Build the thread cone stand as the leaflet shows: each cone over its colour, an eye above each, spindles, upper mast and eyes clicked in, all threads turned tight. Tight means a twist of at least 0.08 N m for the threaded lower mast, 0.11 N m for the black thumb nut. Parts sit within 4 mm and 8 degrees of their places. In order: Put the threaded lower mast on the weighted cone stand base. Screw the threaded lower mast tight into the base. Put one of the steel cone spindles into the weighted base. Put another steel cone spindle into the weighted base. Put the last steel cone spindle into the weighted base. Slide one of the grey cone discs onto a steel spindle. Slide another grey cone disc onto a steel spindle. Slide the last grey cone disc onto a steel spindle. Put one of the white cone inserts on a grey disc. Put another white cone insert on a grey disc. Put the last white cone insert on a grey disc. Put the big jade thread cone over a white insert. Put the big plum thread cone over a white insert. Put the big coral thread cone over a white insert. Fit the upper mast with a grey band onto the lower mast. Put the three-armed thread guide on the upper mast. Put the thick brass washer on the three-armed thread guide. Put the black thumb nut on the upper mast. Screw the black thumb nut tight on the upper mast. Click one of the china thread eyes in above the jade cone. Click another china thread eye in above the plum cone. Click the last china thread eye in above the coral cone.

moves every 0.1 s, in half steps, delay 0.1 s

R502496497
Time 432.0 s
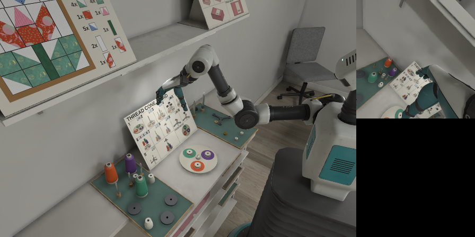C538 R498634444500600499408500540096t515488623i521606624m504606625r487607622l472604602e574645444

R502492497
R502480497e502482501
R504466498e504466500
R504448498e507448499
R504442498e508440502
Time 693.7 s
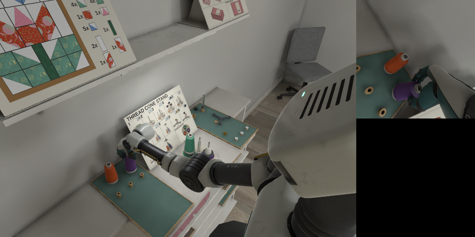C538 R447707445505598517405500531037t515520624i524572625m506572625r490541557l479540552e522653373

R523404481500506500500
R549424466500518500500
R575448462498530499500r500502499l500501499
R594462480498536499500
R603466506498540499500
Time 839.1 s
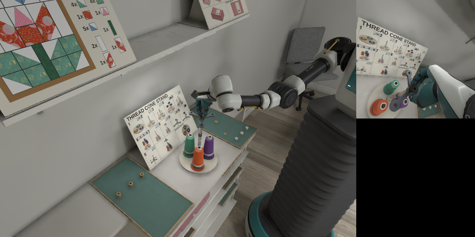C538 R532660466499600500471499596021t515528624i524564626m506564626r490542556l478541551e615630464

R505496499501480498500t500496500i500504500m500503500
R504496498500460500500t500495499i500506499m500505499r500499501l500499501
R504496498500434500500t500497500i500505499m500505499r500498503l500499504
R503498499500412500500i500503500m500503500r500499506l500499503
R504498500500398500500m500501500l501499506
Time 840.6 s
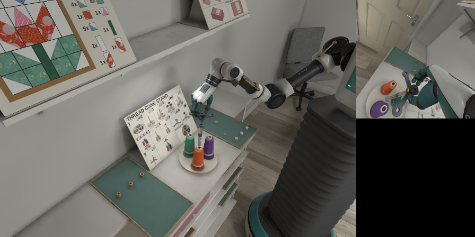C538 R532660466499600501436500423031t515524625i524570625m506570625r490540566l479539560e614647494

R503496499499398497500t500506500i500495500m500495500
R504496500499420497500
R504494498498444499500t500506500i500495500m500495500
R503494499499456502500t500500499i500495500m500495500
R503494499500458500500i500495500m500499500
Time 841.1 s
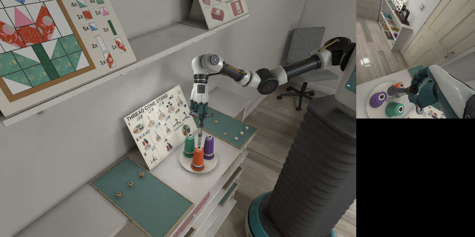C538 R532660466500600499500499400023t516527625i524565625m506565625r490540566l479539560e605629494

R503496499500460500500t499504499i500499500
R504496498500480500500t499511498i499498499m500498499l500500499
R504496498502508501500t500516497i499496498m500494498r500500497l501500497
R505496499502536501500t500517496i499494498m500493497
R505496499500556500500i499493498r500500497l501501497
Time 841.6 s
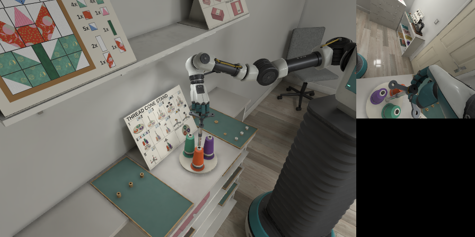C538 R532660466500600500515500401021t516528625i524563625m506564625r490540564l479539558e604626493

R505496499499566502500r500500497l501500497
R504496498500576500500l500500498
R504496498500590500500t502515496r500500497l500500498
R504496498500602500500
R504496498499608502500t503515496m499493497r500501497l500501498
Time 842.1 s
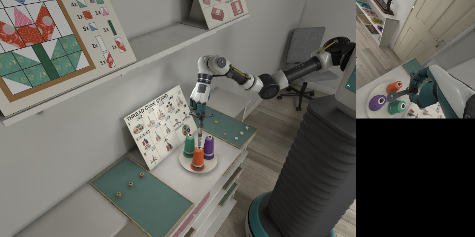C538 R532660466500600500453500412020t514528625i524563625m506564625r490540560l479539554e614647495

R504496498500612500500
R504496498500610500500
R504496498502610501500t503515496r500501498l500501499
R504496498502612501500
R504496498503610499500
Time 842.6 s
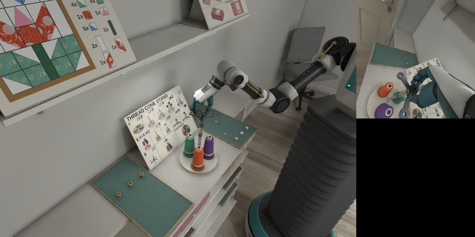C538 R532660466500600499401499485020t515528625i524563625m506564625r490541557l478541552e624654479

R504494498503612499500t504515496r500502499l500501499
R504494498503610499500
R502496497503610499500
R502494497503604499500
R504494498501594498500
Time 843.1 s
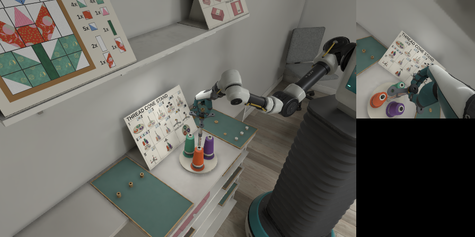C538 R532661466500600500429500571020t516529625i524564625m506564625r490543556l478542551e620642467

R504494498501586498500
R504494498501562498500
Rt502514496i498492497
R505494499500508500500
hold
